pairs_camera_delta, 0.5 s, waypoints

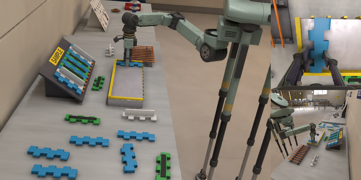R -47 -166 1820, -7 88 46, -1 46 -89, 39. Base. Camera 769, 7 -88 -47

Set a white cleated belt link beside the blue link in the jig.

position x=+1 y=-15 z=-8 rotation rx=+0.0 ry=+0.5 rz=+0.4 grip=+2
